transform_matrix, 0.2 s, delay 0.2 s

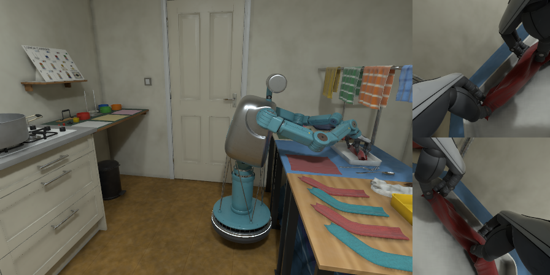R 733 -71 815, 10 1 -100, 98 16 10, 7, tips 17 32 125, 22 55 126, 3 52 125. L 732 83 813, 10 1 -99, -99 6 -10, 2, tips 16 -33 125, 22 -54 126, 3 -48 126. Base. Camera 11 -1562 1322, -18 94 -29, 98 19 0
right matrix: -0.156 0.983 0.096 0.733 0.988 0.156 0.010 -0.071 -0.005 0.096 -0.995 0.815; gripper: 0.007; thumb: 0.017 0.032 0.125; index: 0.022 0.055 0.126; middle: 0.003 0.052 0.125
left matrix: -0.064 -0.993 0.102 0.732 -0.998 0.065 0.005 0.083 -0.012 -0.102 -0.995 0.813; gripper: 0.002; thumb: 0.016 -0.033 0.125; index: 0.022 -0.054 0.126; middle: 0.003 -0.048 0.126
base: 0.000 0.000 0.000

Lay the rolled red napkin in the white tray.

right matrix: -0.163 0.985 0.047 0.731 0.987 0.163 0.010 -0.070 0.003 0.048 -0.999 0.812; gripper: 0.000; thumb: 0.016 0.047 0.120; index: 0.021 0.043 0.121; middle: 0.004 0.047 0.123
left matrix: -0.064 -0.997 0.053 0.730 -0.998 0.064 0.001 0.082 -0.005 -0.053 -0.999 0.811; gripper: 0.000; thumb: 0.017 -0.051 0.119; index: 0.020 -0.044 0.122; middle: 0.004 -0.042 0.123
